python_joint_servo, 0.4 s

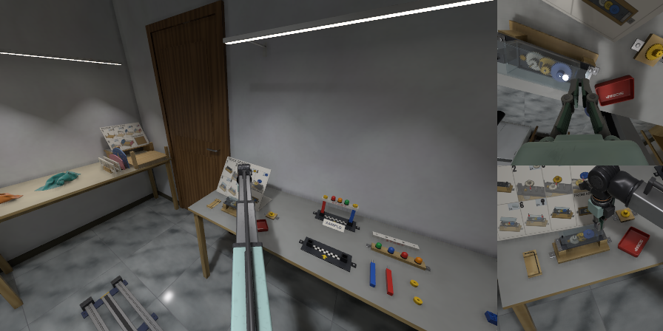R joints 55 97 187 187 0 -97 -166, 530 -675 109, 0 0 -100, -93 -37 0, 5. Torso joints 506. Camera 5 92 771, 49 -77 -40, -84 -54 0
arm.servo_j([0.953, 1.692, 0.187, 0.187, 0.000, -1.694, -2.902])
arm.gripper.move(0.005)
torso.move(0.506)

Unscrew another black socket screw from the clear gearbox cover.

arm.servo_j([0.953, 1.691, 0.187, 0.187, 0.001, -1.692, -2.190])
arm.gripper.move(0.020)
